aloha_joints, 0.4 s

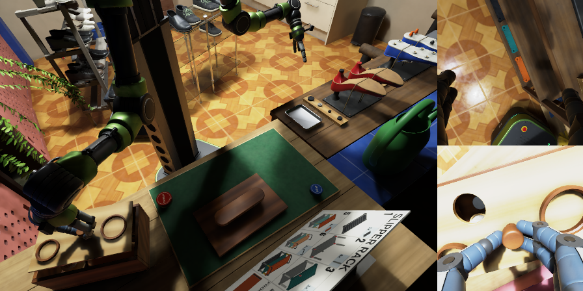R joints 69 9 102 -40 -100 -111, 174 -661 179, 1 0 -100, 86 51 1, 14, tips 0 -15 144, 12 16 146, -12 16 146. L joints 63 15 76 50 -102 59, 402 589 89, 31 3 -95, 52 -84 15, 126, tips 0 75 145, 12 -74 147, -12 -74 147. Torso joints 697. Base. Camera 651 -657 780, -37 53 -76, 87 49 -8
[1.101, 0.257, 1.321, 0.868, -1.785, 1.038, 1.00, 0.000, 0.075, 0.145, 0.012, -0.074, 0.147, -0.012, -0.074, 0.147, 1.212, 0.163, 1.779, -0.690, -1.741, -1.943, 0.11, 0.000, -0.015, 0.144, 0.012, 0.016, 0.146, -0.012, 0.016, 0.146, 0.697, 0.000, 0.000, 0.000]

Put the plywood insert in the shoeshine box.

[1.100, 0.257, 1.321, 0.867, -1.784, 1.038, 1.00, 0.000, 0.075, 0.145, 0.012, -0.074, 0.147, -0.012, -0.074, 0.147, 1.222, 0.169, 1.752, -0.691, -1.721, -1.927, 0.00, 0.000, 0.011, 0.131, 0.012, -0.008, 0.135, -0.012, -0.009, 0.134, 0.697, 0.000, 0.000, 0.000]
